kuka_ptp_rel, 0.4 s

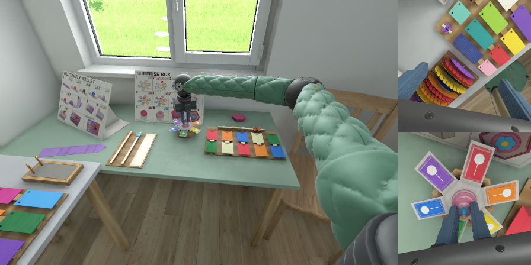R joints 85 44 -93 80 -93 82 -142, 910 -320 84, 0 0 -100, -2 -100 0, 19. L joints -60 79 89 125 102 -116 27, 434 612 378, 0 0 -100, 0 -100 0, 110. Torso joints 560. Head -25 37. Camera 138 -35 623, 72 -34 -60, -43 -90 0

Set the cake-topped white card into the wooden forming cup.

R: PTP_REL {A1 -1.17, A2 -0.28, A3 -0.21, A4 -0.49, A5 -0.60, A6 -1.13, A7 -0.10}
R: GRIP(14.2)
L: PTP_REL {A1 -0.02, A2 0.08, A3 -0.02, A4 -0.03, A5 0.00, A6 0.01, A7 0.04}
